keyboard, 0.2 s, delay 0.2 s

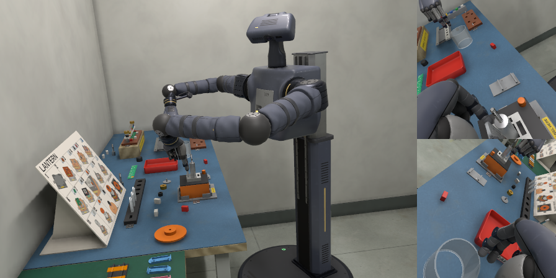R -198 435 1773, 0 100 0, 9 0 -100, 30, tips 15 24 124, 23 69 125, 6 69 125, -10 40 66, -22 39 60. L -120 440 1285, 22 97 4, 9 2 -100, 8, tips 15 -30 124, 15 -61 125, 7 -45 62, -10 -42 56, -22 -42 51. Base. Camera 555, -2 26 97, 100 9 0

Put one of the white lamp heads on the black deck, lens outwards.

R> x1 L> x1 thumb -1 10 3 index -1 -10 3 ring 0 1 0
